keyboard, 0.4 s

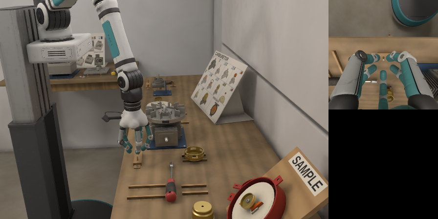R -125 541 1114, 0 100 0, 80 0 60, 36, tips 0 -26 146, 24 -8 146, 15 21 146, -15 21 146, -24 -8 146. Base. Camera 1446, -1 34 94, 100 4 0

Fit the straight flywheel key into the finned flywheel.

> f18 w1
